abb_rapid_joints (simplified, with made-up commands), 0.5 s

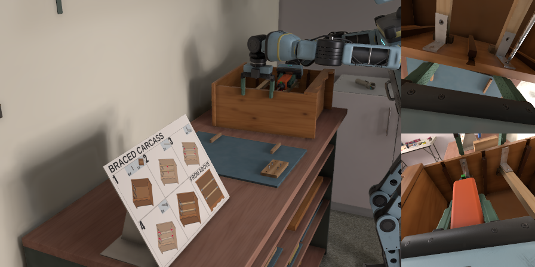R joints 93 39 -85 97 -58 27 -49, 540 -13 174, 20 90 -39, 98 -21 1, 42. L joints 115 15 -98 50 -83 89 -67, 642 159 176, 1 2 -100, -98 20 -1, 110. Torso joints 466. Base. Camera 451 2079 750, 21 -91 -36, -98 -21 -2
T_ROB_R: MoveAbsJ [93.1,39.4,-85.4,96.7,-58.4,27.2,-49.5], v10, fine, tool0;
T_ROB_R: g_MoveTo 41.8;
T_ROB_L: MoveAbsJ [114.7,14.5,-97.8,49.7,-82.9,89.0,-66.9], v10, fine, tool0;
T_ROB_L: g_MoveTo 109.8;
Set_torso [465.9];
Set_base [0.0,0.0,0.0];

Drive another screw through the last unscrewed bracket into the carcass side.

T_ROB_R: MoveAbsJ [93.7,37.4,-86.2,96.0,-59.0,26.3,-48.2], v20, fine, tool0;
T_ROB_R: g_MoveTo 31.9;
T_ROB_L: MoveAbsJ [114.7,13.9,-97.6,49.9,-82.6,88.9,-66.1], v20, fine, tool0;
Set_base [0.0,0.3,0.0];
